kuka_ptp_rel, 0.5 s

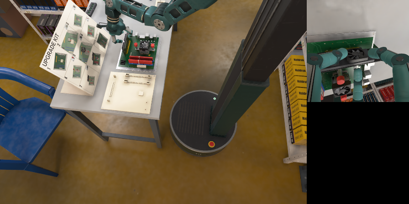R joints 20 34 62 22 -90 98, 544 -172 79, -10 -29 -95, -44 -84 31, 46, tips 0 -31 153, 27 16 152, -27 16 152. Torso joints 823. Base. Camera 158 593 968, 15 -39 -91, -98 -18 -9

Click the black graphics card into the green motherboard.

PTP_REL {A1 5.67, A2 -6.59, A3 25.48, A4 14.67, A5 -16.42, A6 7.66}
GRIP(69.4)
SET_thumb({thumb_x 0.0, thumb_y -7.7, thumb_z 0.0})
SET_index({index_x 6.8, index_y 3.7, index_z 0.0})
SET_middle({middle_x -6.8, middle_y 3.7, middle_z 0.0})
